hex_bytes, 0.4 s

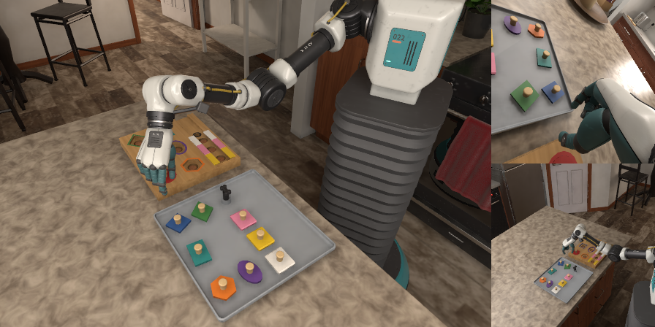R -199 585 631, 2 100 -1, -15 -1 -99, 28, tips 15 17 124, 15 76 125, 7 44 74, -10 41 64, -21 39 59. Base. Camera 662, -1 64 77, 100 1 0

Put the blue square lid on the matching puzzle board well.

9A4A908838047D49ADB4F8008008008008008008008008008017EF814800800800800800800
